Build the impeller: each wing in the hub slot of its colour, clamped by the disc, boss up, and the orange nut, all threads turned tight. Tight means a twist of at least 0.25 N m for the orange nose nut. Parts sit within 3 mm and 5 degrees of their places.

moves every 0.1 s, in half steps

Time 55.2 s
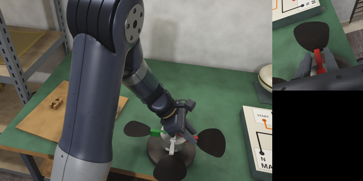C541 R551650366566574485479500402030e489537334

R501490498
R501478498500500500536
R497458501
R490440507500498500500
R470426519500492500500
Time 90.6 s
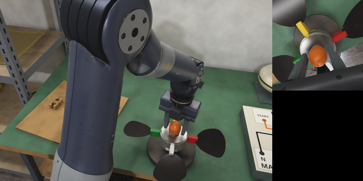C541 R535644370500600500589500454047e491533322

R499500497502406501500
R499500497501384503500
R501500498501380503500
R500500500502380501500
R500500500502382501500
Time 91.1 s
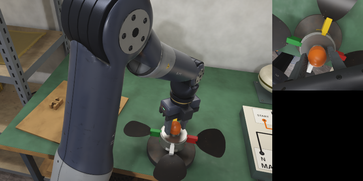C541 R535644370500600500586500551047e491533322

R501498498501380503500
R501498498501382503500
R498500499502382501500
R498500499502382501500
R501498498499382502500
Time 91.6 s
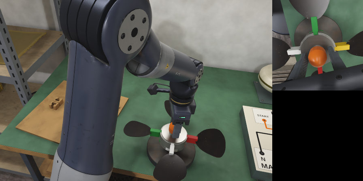C541 R535644370500600500492500600047e490533322

R501498498499382502500
R500500500501380503500
R501500498502378501500
R501500498502380501500
R500500500501382503500
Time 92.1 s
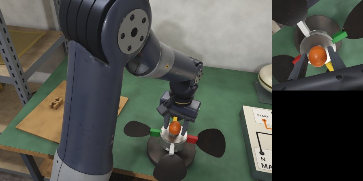C541 R535644369501600500407501536047e490533322

R500500500501380503500
R501498498502382501500
R499498497502380501500
R498500499501380503500
R500500500501382503500
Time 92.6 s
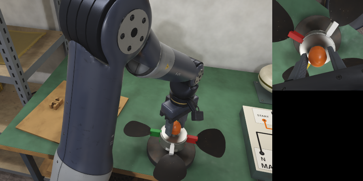C541 R535644370500600500427500431047e490533322

R500498500502390501487
R501498498500432500500
R501500498500474500500
hold
R500500500500508500500
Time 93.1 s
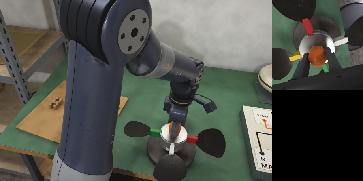C541 R535644370500600500472500404037e491533322

R500500500501550498500
R500500500499596497500
R500500500498616499500
R500500500501618498500
R500500500499620497500
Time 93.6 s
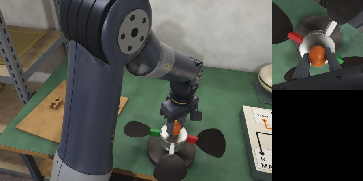C541 R535644369500600500412500453037e490533322

R500500500499622497500
R500500500499620497500
R500500500501620498500
R500500500501620498500
R500500500499620497500
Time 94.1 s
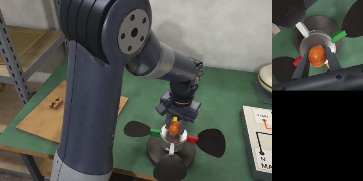C541 R535644370500600500420500560037e490533322

R501500498498620499500
R501500498499618497500
R501500498499620497500
R500500500498620499500
R500500500498620499500
